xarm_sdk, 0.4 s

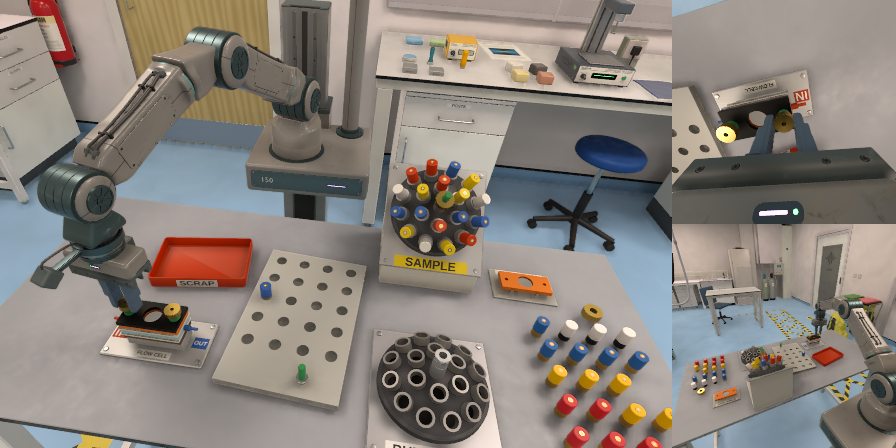R 708 -183 102, 0 0 -100, -18 -98 0, 24. Camera 1119 184 653, -77 -4 -63, -9 99 5
arm.set_servo_cartesian([708.0, -182.8, 102.5, -179.9, 0.1, -10.4])
arm.set_gripper_position(189)

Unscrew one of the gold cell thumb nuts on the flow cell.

arm.set_servo_cartesian([708.0, -183.2, 103.4, -179.8, -0.3, 47.2])
arm.set_gripper_position(129)
